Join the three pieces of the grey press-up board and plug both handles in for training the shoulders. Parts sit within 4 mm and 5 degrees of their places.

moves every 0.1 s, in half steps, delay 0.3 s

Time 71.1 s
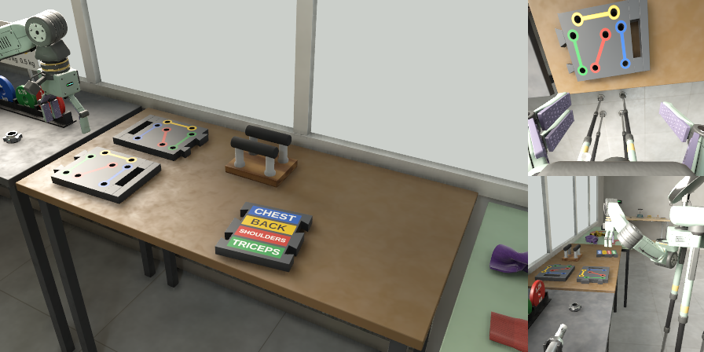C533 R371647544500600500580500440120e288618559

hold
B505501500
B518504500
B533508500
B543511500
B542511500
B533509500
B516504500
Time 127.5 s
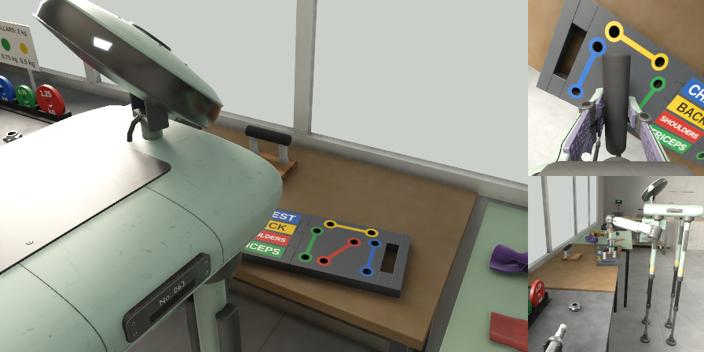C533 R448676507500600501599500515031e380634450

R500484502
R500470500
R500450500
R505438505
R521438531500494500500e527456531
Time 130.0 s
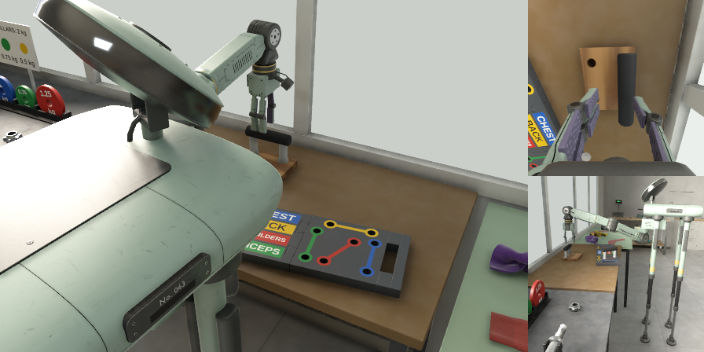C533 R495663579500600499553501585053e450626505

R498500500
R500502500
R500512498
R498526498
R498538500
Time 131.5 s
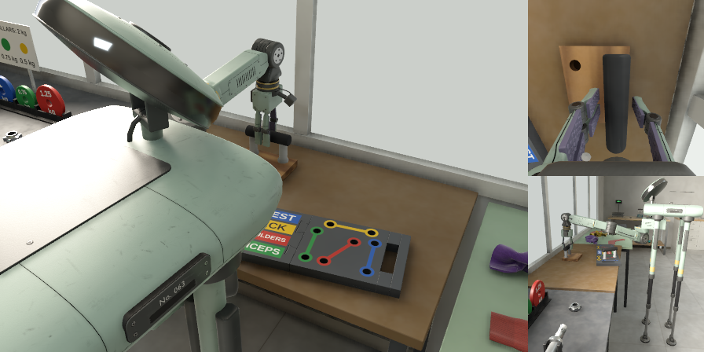C533 R496676582500600500551500586047e448632507

hold
R500490500
R500480500
R502464500
R500456500
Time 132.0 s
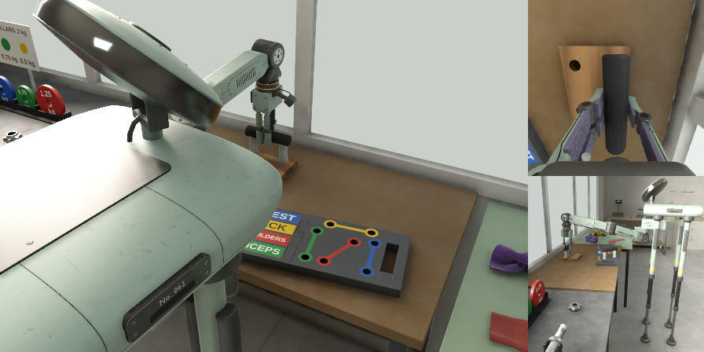C533 R496676582500600500551500586032e448632507

R500458500
R500468500
R500482498
hold
R500498500
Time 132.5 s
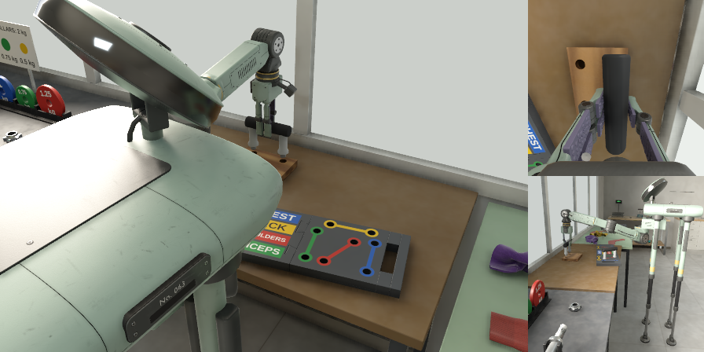C533 R496668583500600500551500586031e452629507

hold
R502500498
R508500483500496500500
R513500464500492500500
R520498441500488500500
R527498421498482500500
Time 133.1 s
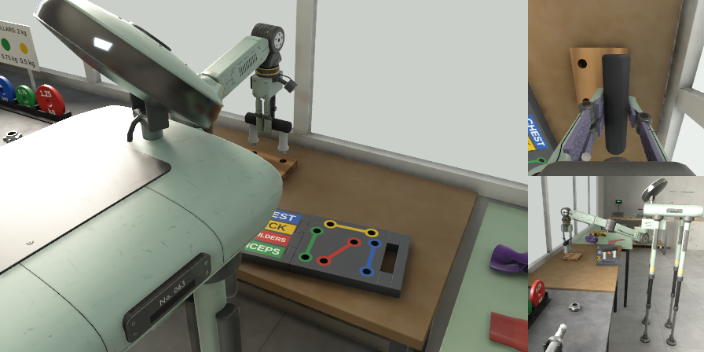C533 R496666582500600500551500586031e452628507

R533498406498476498500
R536500400498472498500
R538500396498466500500
R539500393498464500500e469490484
R538498398498462498500e476496489
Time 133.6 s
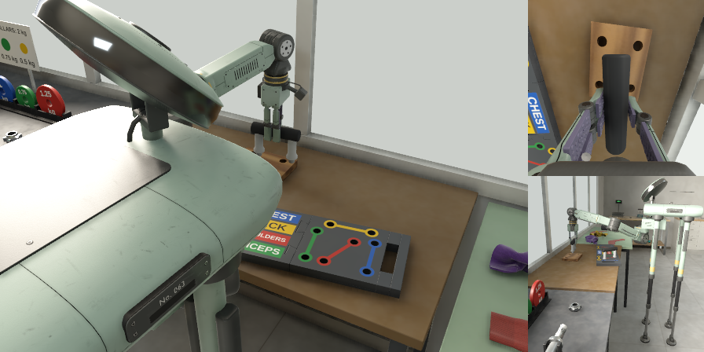C533 R502666566500600501539499592031e440624503

R536498402498462498500e484492490
R536498402498462500500e490502497
R535498404498462500500e496500499
R535500404498462498500e500504502
R535500404498462498500e507506505
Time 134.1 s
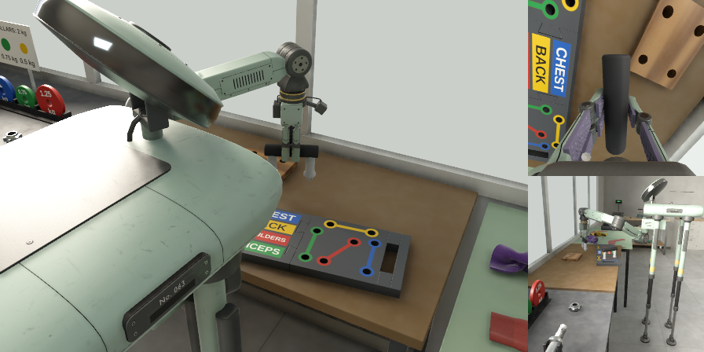C533 R511666539500600501508499600031e432620498

R538498402498462500500e513498504
R538500400498462500500e522502509
R538498398500462500500e526500510
R540500395500462500500e535508517
R539500393498466500500e543500516
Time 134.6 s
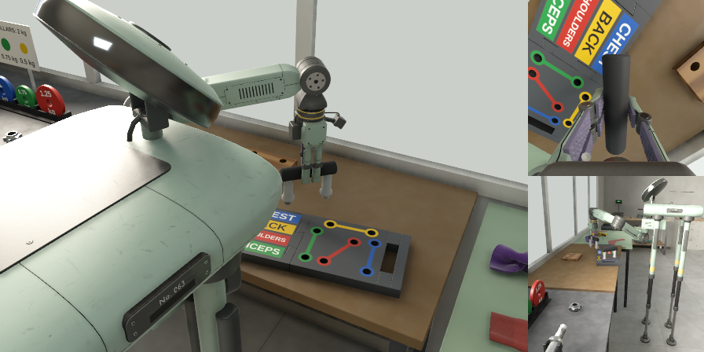C533 R520666513500600500473500596031e432620498

R540502395498470498500e551508519
R535504406498476498500e550500513
R529508421498482500500e546494508
R519514449498488500500e534506511
R512520468e527528518
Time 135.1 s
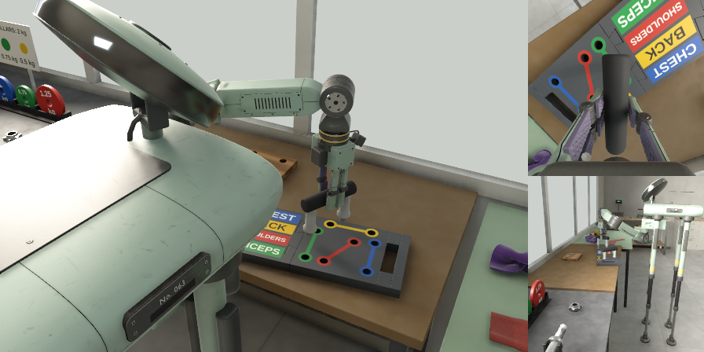C533 R529667487499600501445499584031e442621502

R505516489e514528514
R502506498e505512505
Re502502502
hold
R500500500
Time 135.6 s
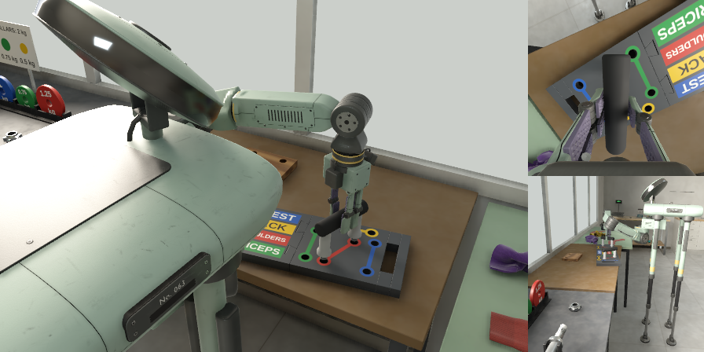C533 R534670474500600500438500578031e450624505

R500504498
R500506498502498500500
R500510498
R500510500500500500500
R500512500
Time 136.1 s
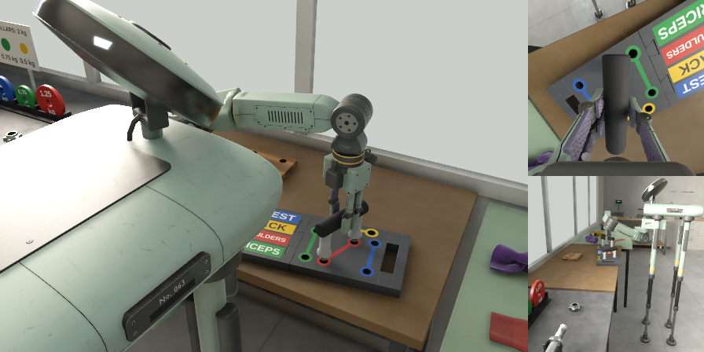C533 R534670474500600500438500578031e450624505

R500512500
R500510500
R500510500
R500510500
R500510500
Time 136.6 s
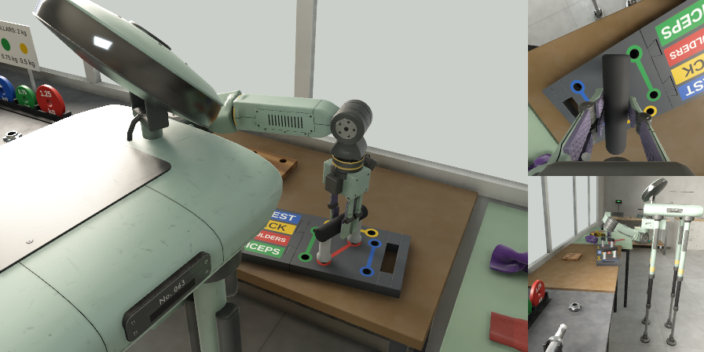C533 R534674474500600500437500578031e450625505

hold
hold
R500502500500500500521
R500500500
hold
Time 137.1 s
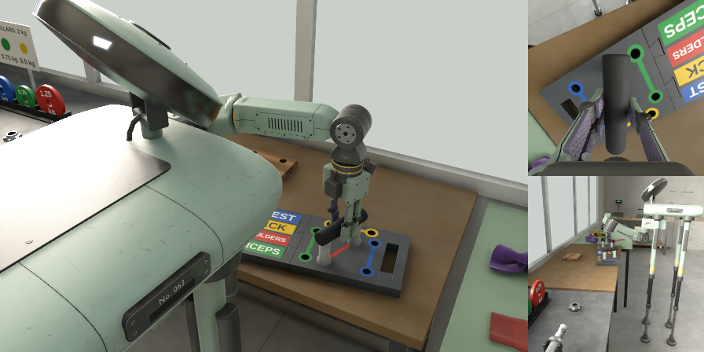C533 R534676474500600500437500578031e450626506

R500496500
R500486500
R500470500
R500450500
R500432500500500500538
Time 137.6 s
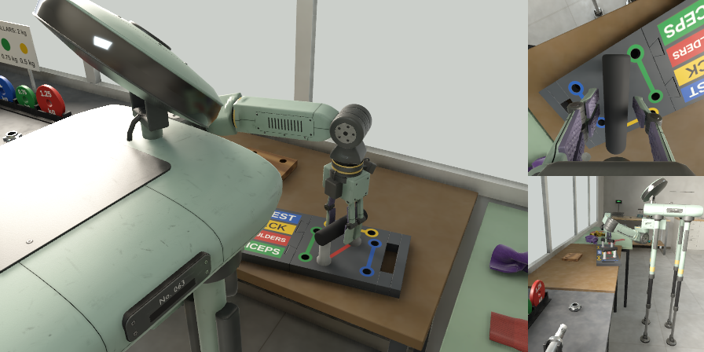C533 R534675474500600500437500578053e450626506

R500418500
R500412498
R500420498
R498442498
R498468500
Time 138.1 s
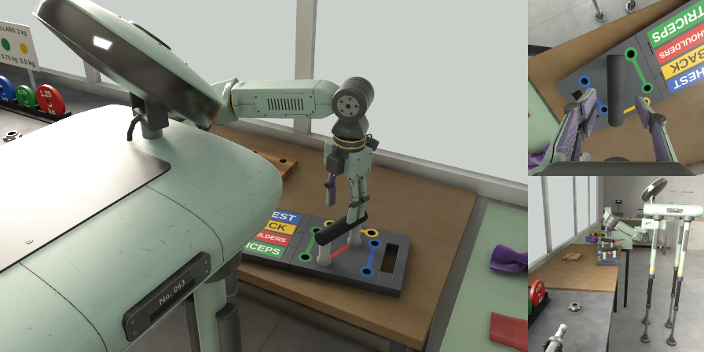C533 R534659474500600500437500578063e450620503

R500488500
hold
hold
hold
hold
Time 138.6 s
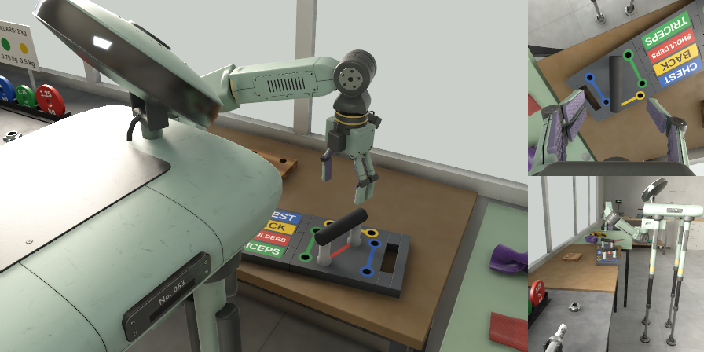C533 R533648473500600500437500578091e452614500

hold
hold
hold
hold
hold
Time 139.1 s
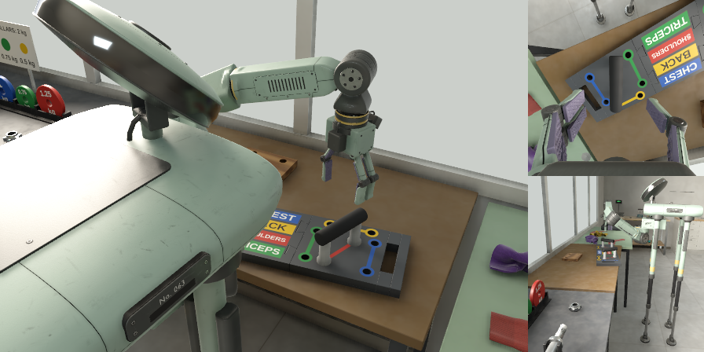C533 R533649473500600500437500578091e452614500

hold
hold
hold
hold
hold
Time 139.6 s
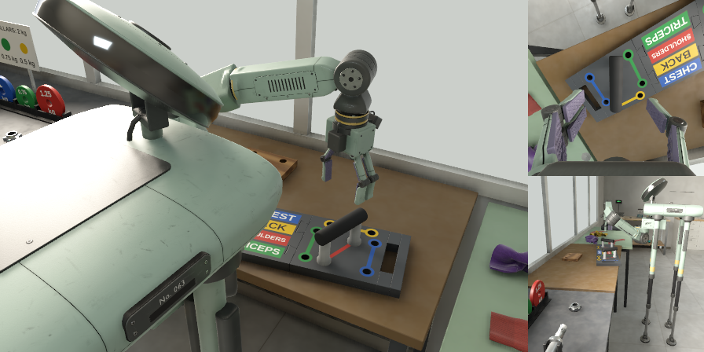C533 R533649473500600500437500578091e452614500

done
